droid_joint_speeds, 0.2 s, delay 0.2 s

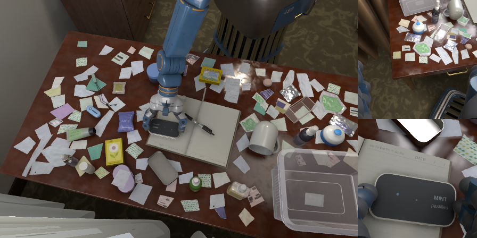R joints 46 48 -29 99 137 29 -63, 310 -677 39, 45 -45 -77, -63 -77 9, 91, tips 0 -58 116, 15 56 118, -15 56 118. L joints -22 9 -20 135 79 23 -37, 427 61 319, 47 -61 -64, -80 -61 0, 115, tips 0 72 116, 15 -71 117, -15 -71 117. Torso joints 179. Camera 610 -767 825, -34 17 -92, 53 85 -4

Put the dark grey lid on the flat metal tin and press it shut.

[0.00, 0.00, 0.00, 0.00, 0.00, 0.00, 0.00, 0.44, 0.000, 0.007, 0.000, 0.000, -0.013, 0.000, 0.000, 0.005, -0.003, 0.00, 0.00, 0.00, 0.00, 0.00, 0.00, 0.00, 0.00, 0.000, 0.000, 0.000, 0.000, 0.000, 0.000, 0.000, 0.000, 0.000, 0.000]
